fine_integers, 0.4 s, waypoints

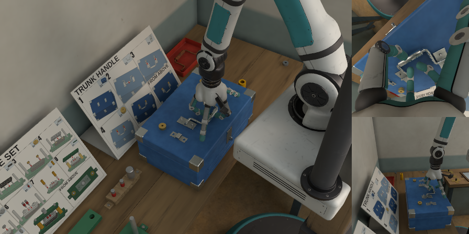R 389 28 169, 0 0 -100, 99 15 0, 28, tips 0 -22 133, 112 -36 129, 13 18 133, -13 18 132, -112 -37 130. Base. Camera -197 744 1213, 48 -45 -75, -73 -68 -5
38888,2822,16904,20446,23830,-3,2823,0,-2233,13267,11246,-3627,12931,1303,1786,13262,-1279,1779,13231,-11206,-3656,12974,0,0,0

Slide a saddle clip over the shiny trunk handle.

40415,-123,18985,15337,27391,-22,2867,0,-2158,13186,11259,-3622,12920,1250,1710,13255,-1234,1713,13226,-11260,-3647,12934,12,2,0
